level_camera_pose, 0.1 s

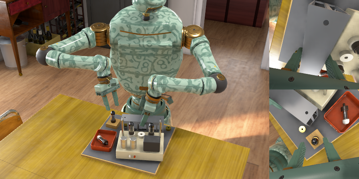R -110 915 1318, 21 95 -22, -71 0 -70, 44. L 35 949 1252, -31 95 4, -10 1 -100, 53. Base. Camera 1042, 0 53 85, 100 0 0
R472729579521595478429500430044 L509737563469595504490501400053 B500500500

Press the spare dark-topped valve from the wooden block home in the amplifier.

R472729579522595479429500430044 L509737563469595503490500401040
